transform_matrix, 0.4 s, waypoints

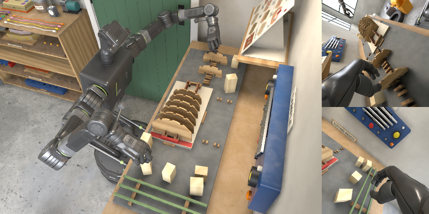R 455 -439 241, 3 0 -100, 100 0 3, 16, tips 15 32 124, 24 62 125, 7 62 125, -10 40 66, -21 39 60. L 531 426 123, 42 1 -91, -1 100 0, 18, tips 15 -30 124, 24 -64 126, 6 -63 125, -10 -40 66, -21 -39 59. Base. Camera 755 -819 1071, -30 58 -76, 92 37 -8
right matrix: -0.002 0.999 0.034 0.455 1.000 0.002 -0.001 -0.439 -0.001 0.034 -0.999 0.241; gripper: 0.016; thumb: 0.015 0.032 0.124; index: 0.024 0.062 0.125; middle: 0.007 0.062 0.125; ring: -0.010 0.040 0.066; little: -0.021 0.039 0.060
left matrix: -0.908 -0.009 0.420 0.531 -0.007 1.000 0.005 0.426 -0.420 0.002 -0.908 0.123; gripper: 0.018; thumb: 0.015 -0.030 0.124; index: 0.024 -0.064 0.126; middle: 0.006 -0.063 0.125; ring: -0.010 -0.040 0.066; little: -0.021 -0.039 0.059
base: 0.000 0.000 0.000

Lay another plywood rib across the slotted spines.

right matrix: -0.001 1.000 0.027 0.455 1.000 0.001 0.003 -0.440 0.003 0.027 -1.000 0.240; gripper: 0.015; ring: -0.010 0.041 0.064; little: -0.021 0.039 0.059
left matrix: -0.907 -0.008 0.420 0.531 -0.007 1.000 0.006 0.424 -0.420 0.002 -0.907 0.123; thumb: 0.015 -0.030 0.125; middle: 0.006 -0.062 0.125; little: -0.022 -0.039 0.059
base: -0.001 0.000 0.000
